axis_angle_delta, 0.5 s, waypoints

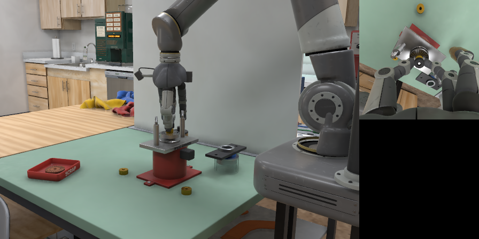R 503 50 171, 1 0 -100, 57 -82 1, 19, tips 0 -22 176, 30 95 176, 0 21 178, -30 97 176. Camera -218 831 415, 64 -74 -22, -75 -66 1

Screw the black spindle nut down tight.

position: -0.2 0.0 0.0; rotation: -0.02 0.05 1.00 10.3; gripper: 3.2; thumb: 0.0 -0.6 0.0; index: 0.0 1.6 -0.9; middle: 0.0 0.6 0.0; ring: 0.0 1.5 -0.9
